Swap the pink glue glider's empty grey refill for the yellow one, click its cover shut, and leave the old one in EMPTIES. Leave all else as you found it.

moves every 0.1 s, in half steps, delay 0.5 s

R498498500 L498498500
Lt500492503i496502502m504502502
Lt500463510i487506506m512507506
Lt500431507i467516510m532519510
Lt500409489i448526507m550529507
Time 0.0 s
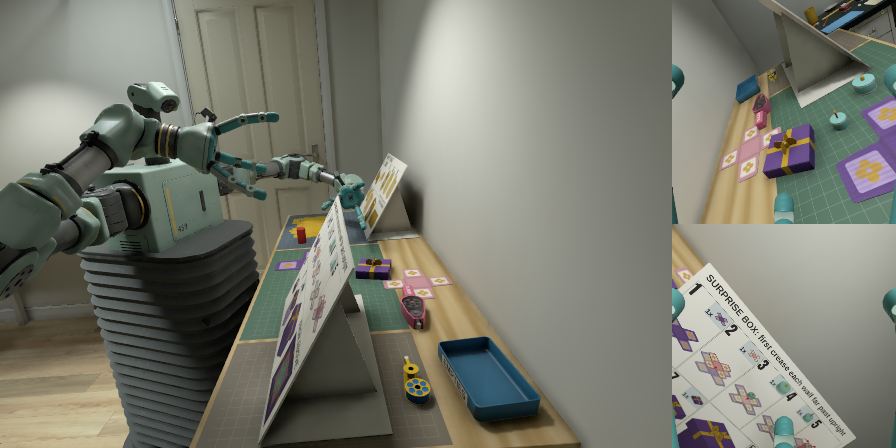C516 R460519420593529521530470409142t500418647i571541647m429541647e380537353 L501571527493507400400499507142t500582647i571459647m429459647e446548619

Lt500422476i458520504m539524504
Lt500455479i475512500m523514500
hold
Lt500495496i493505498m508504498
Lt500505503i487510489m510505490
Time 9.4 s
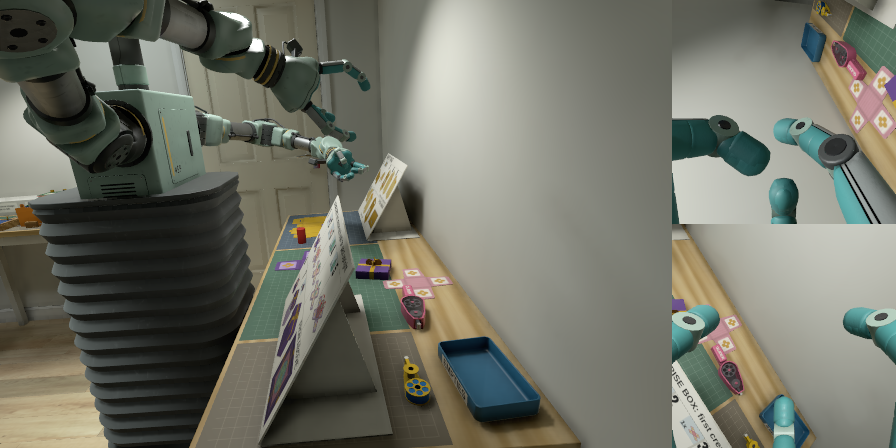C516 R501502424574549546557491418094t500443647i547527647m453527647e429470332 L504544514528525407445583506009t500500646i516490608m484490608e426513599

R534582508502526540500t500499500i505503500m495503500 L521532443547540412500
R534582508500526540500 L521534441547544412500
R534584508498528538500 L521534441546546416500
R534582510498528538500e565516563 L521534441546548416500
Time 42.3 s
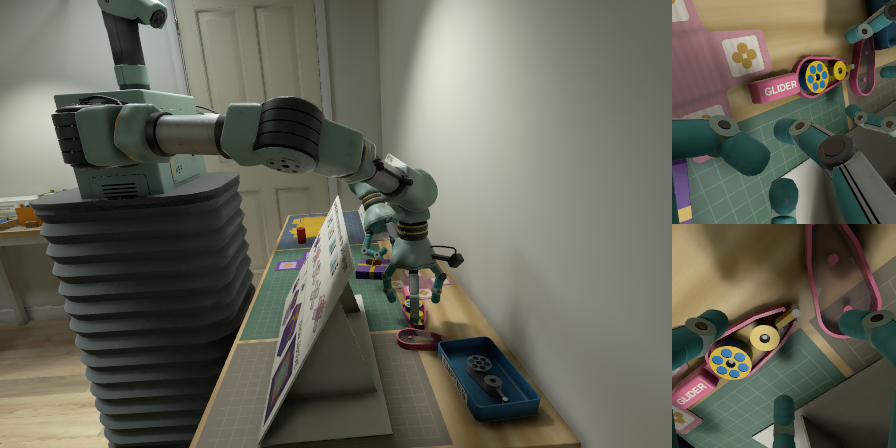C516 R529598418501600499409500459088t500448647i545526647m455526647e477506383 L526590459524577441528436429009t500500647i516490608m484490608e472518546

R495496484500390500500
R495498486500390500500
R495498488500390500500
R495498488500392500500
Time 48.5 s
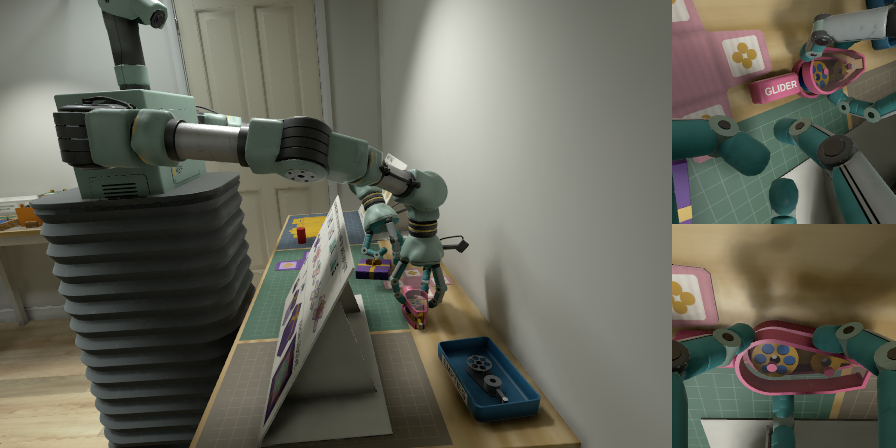C516 R536602431497600500455499411053t500468646i526517646m465520647e479513402 L526590459524577441528436429009t500500647i516490608m484490608e472518546

hold
R490498499500496500500
R486502499502494500500
R486508499
R490512499
R492516500
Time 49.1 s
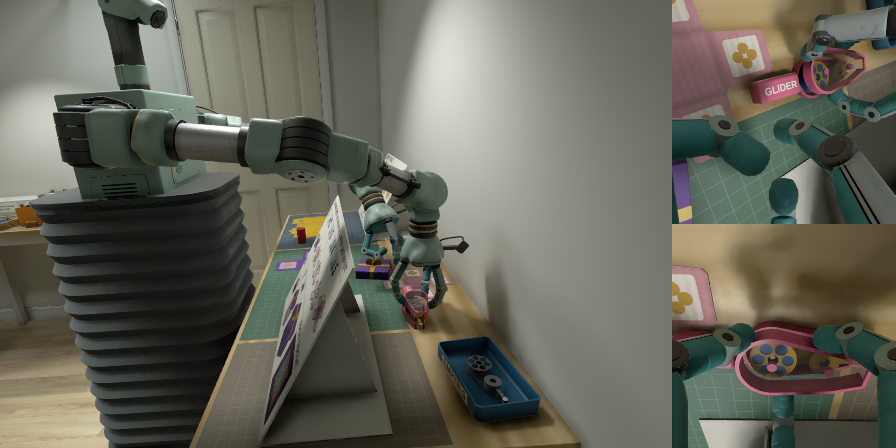C516 R536602431497600500455499411053t500468646i526517646m465520647e479514402 L526590459524577441528436429009t500500647i516490608m484490608e472518546

R494516500
hold
hold
hold
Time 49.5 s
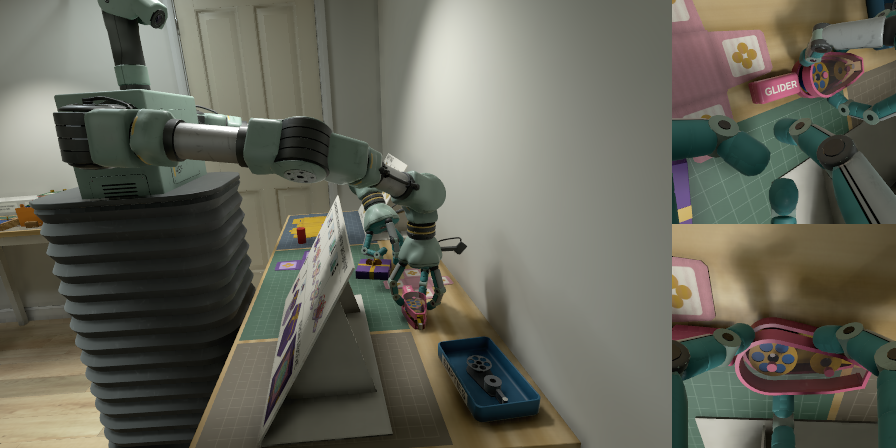C516 R535603431497600501457499410053t500468646i526517646m465520647e479513400 L526590459524577441528436429009t500500647i516490608m484490608e472518546

hold
R496502498t500505499i496499500m509494498
R496504498t500499500i500500501m501500500
Rt500498500i501501500m499501500
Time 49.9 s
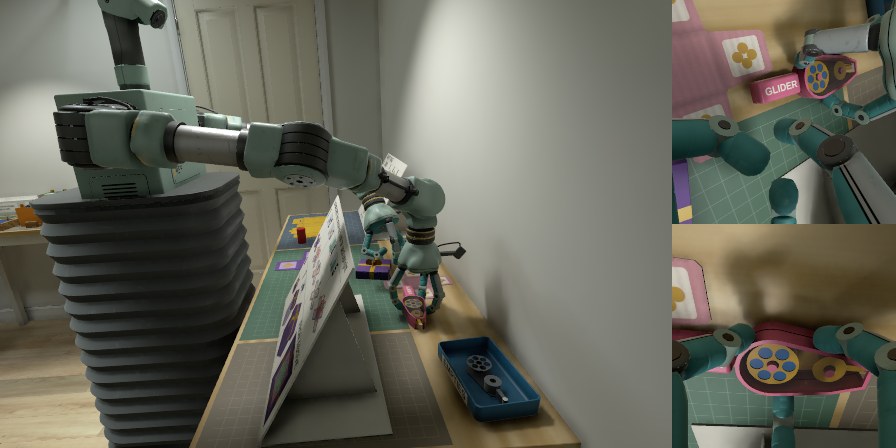C516 R535605431497600501457499410053t500468646i526517646m464520647e479516401 L526590459524577441528436429009t500500647i516490608m484490608e472518546

R494500500t500497500i503502500m498501500
R494482500t500497500i504502499m497501500
R496460498t500491500i509505500m494504500 L496498498
R500436492t500483500i516508500m487508500 L499498484
R503426484t500476500i521511501m482511500 L500502466
R510428470500504494500t500478500i521511500m483510499 L505506436
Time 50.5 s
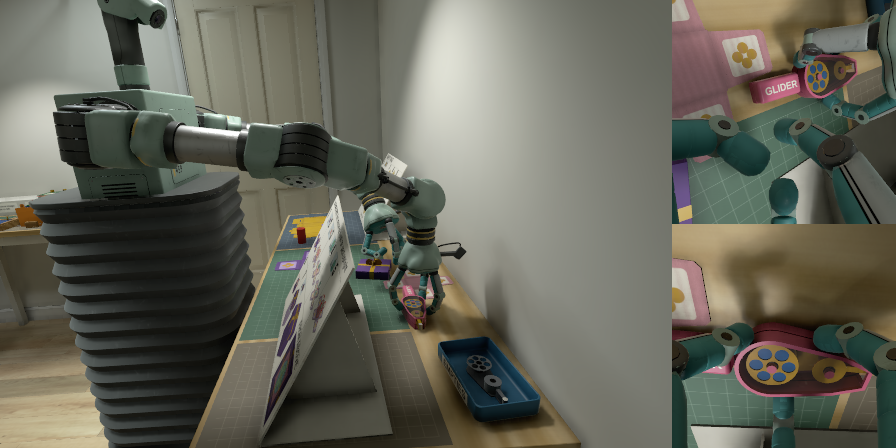C516 R535606431497600501457499409056t500467646i527517646m463521647e479516401 L526590459524577441528436429009t500500647i516490608m484490608e472518546

R518438453499510486500i514507500m491506499 L508510412500498500500
R530448429498524470500m498501500 L511512392
R539452412498534456500t500498500 L512514386
R543454400503542444500 L509514398500498500500
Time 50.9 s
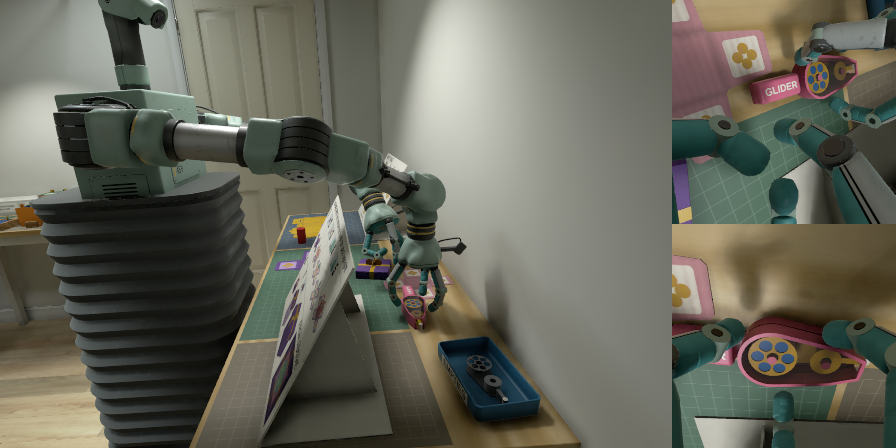C516 R535601430497600501458499409074t500457646i536522646m457525647e479512399 L526590459524577441529436429009t500500647i516490608m484490608e472518546

R543454398507542442500 L506514418
R543454402509538444500 L503516442
R541458412511534450500 L502520460
R534464430508524464500 L499530478
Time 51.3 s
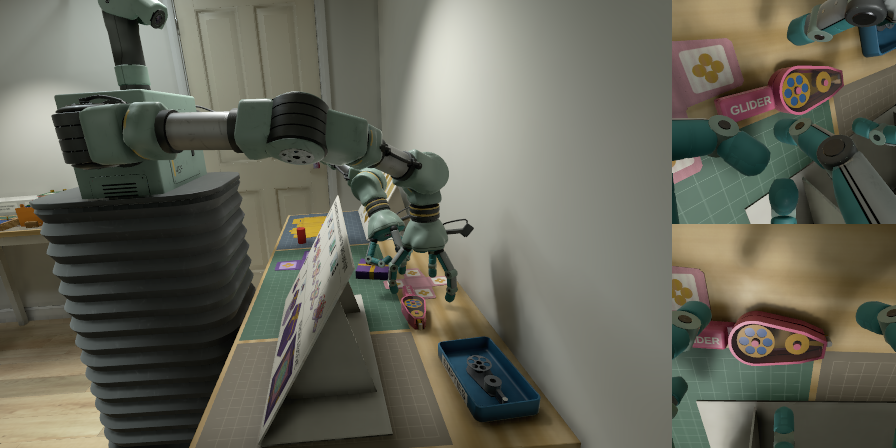C516 R538591424504600500453502412114t500436646i555532647m442534646e479504391 L528592446524577441529436429009t500500647i516490608m484490608e475520534

R523474451505514478500 L498534492
R511484473 L498534500
R505490488 L496528502
L496524502
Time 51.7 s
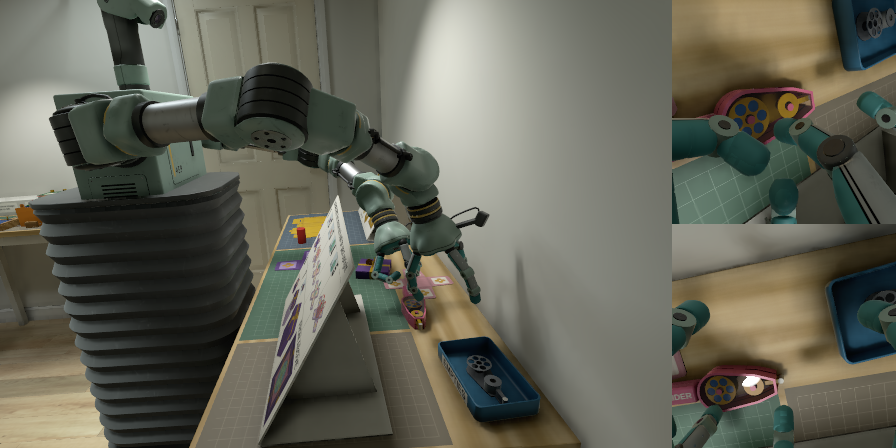C516 R547583406535594498437522425114t500435647i556532647m443533647e473496373 L530595431524577441530436429009t500500647i516490608m484490608e476524518

L494522502
L494530502
L496536500
L496536500t500498499
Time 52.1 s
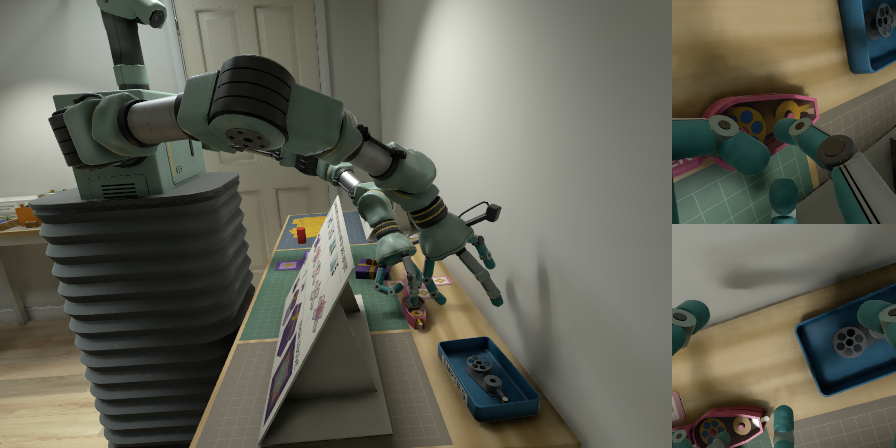C516 R553579396550587496434535433114t500435647i556532647m443533647e469496365 L531601428525577441530436429009t500500647i516490608m484490608e474529513

Lt500498499
L494534502t500497499
hold
hold
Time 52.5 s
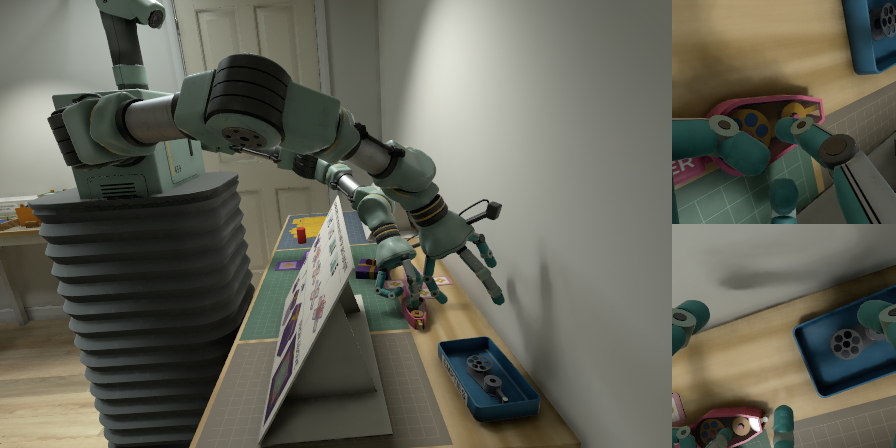C516 R553578396550586496434535433114t500435647i556532647m443533647e469496365 L531603428526576440529435430010t500502648i516490608m484490608e474531512

hold
R500500500
L494530500t500495500
L494518500
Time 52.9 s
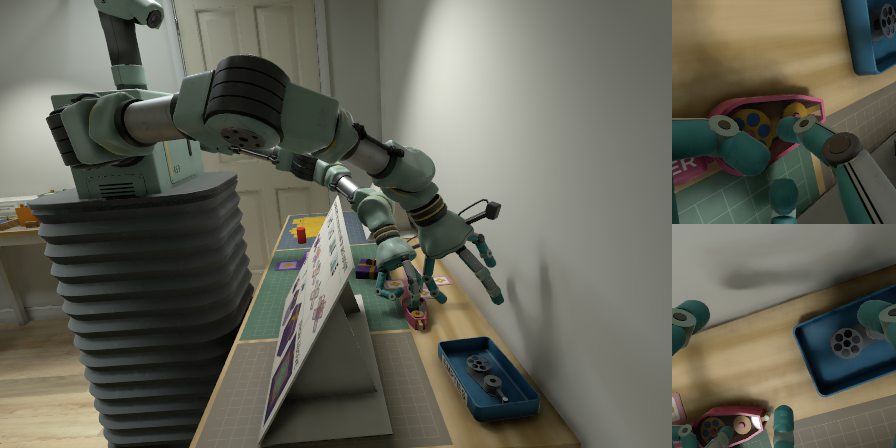C516 R552578396550586496434535433114t500435647i556532647m443533647e469496365 L531603427526575439529434431011t500503647i516490608m484490608e473532512

L494504498t500494499
L494488496t500494498
L494470498
L485448511
L477422527t500500499
L466400532t500503500
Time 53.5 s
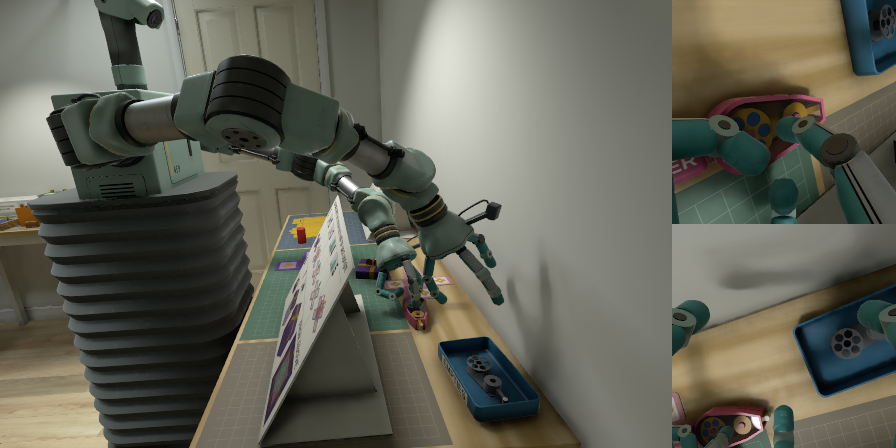C516 R553578396550586496434535433114t500435647i556532647m443533647e469496365 L531603427526575439529434431011t500502648i516490608m484490608e473532512

L461386528t500503501
L461386520
L465394514e506416534
L471418511
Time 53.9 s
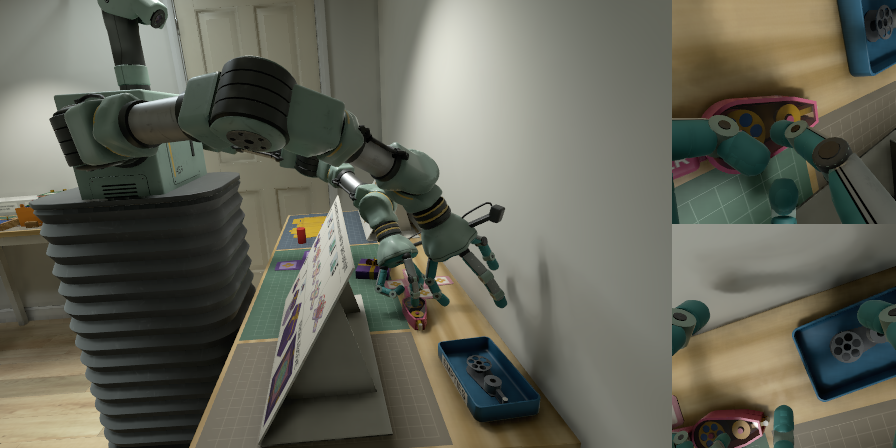C516 R554579395550587496434535433114t500435647i556532647m443533647e469496365 L531600427525577441530436429011t500497646i516490608m484490608e475528513

L478438509500500500500
L486466505
L492482504
hold
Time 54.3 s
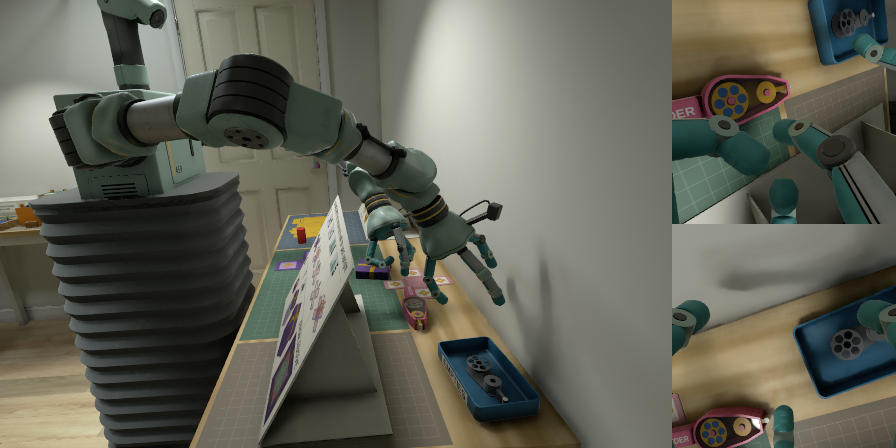C516 R553578396550587496434535433114t500435647i556532647m443533647e469495365 L526582431525577441530436429010t500499647i516490608m484490608e477513524

L496496502
hold
hold
Lt500505502i501500504m499500504
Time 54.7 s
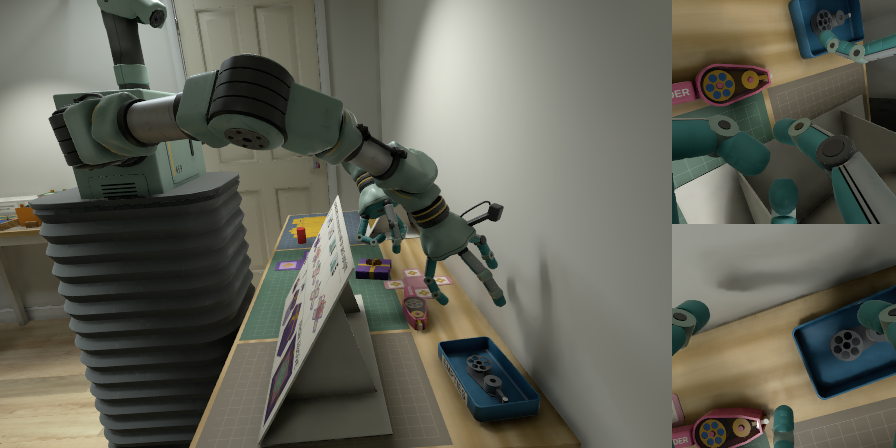C516 R553578396550587496434535433114t500435647i556532647m443533647e469495365 L522571433525577441530436429009t500500647i516490608m484490608e478503528

Lt500524507i508495521m492495521
Lt500551508i529483537m471483537
Lt500568499i543475533m457475533
Lt500552495i545474517m454474517
Lt500530493
Lt500515495i514492498
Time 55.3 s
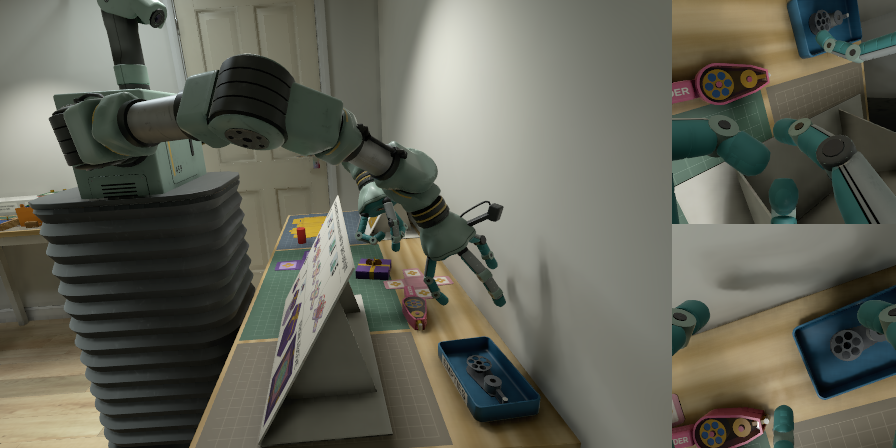C516 R553578396550587496434535433114t500435647i556532647m443533647e469495365 L522571433525577441530436429010t500500647i516490609m484490609e478503528

hold
hold
hold
hold
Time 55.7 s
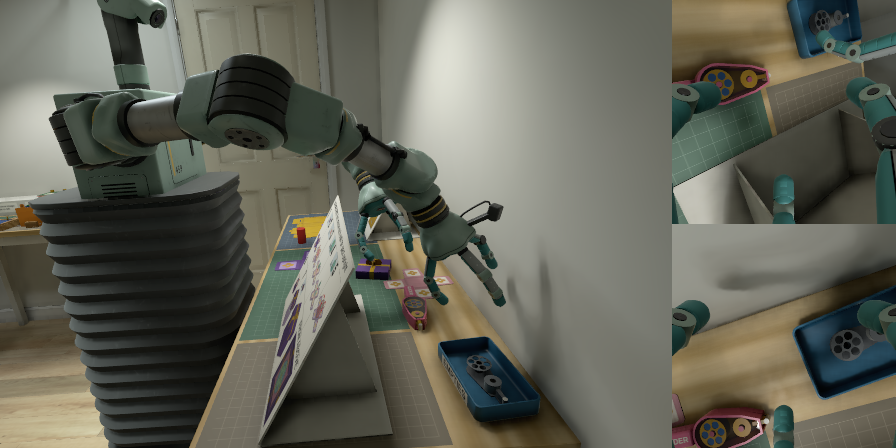C516 R553578396550587496434535433114t500435647i556532647m443533647e469495365 L522571433525577441530436429116t500567652i557467648m443467648e478503528

hold
hold
hold
hold
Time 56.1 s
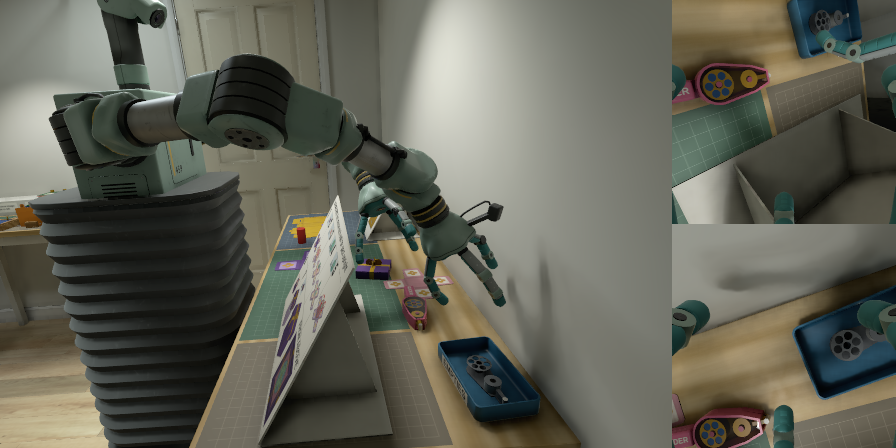C516 R553578396550587496434535433114t500435647i556532647m443533647e469495365 L522571433525577441530436429142t500581647i570459647m429459647e478503528

hold
hold
hold
hold
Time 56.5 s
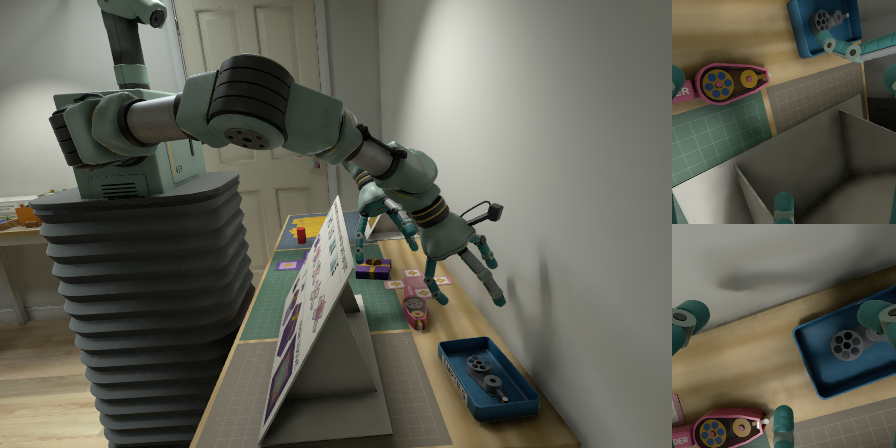C516 R553578396550587496434535433114t500435647i556532647m443533647e469495365 L522571433525577441530436429142t500582647i571459646m429459647e478503528

hold
hold
hold
hold
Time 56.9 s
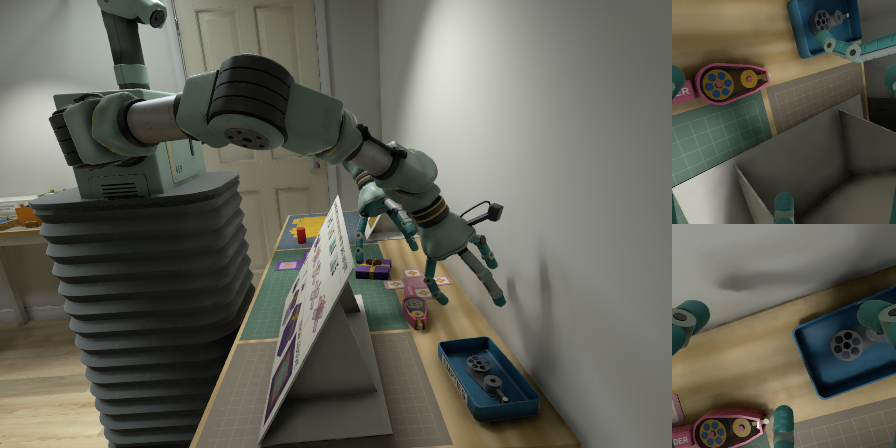C516 R553578396550587496434535433114t500435647i556532647m443533647e469495365 L522571433525577441530436429142t500582647i571459646m429459647e478503528

done
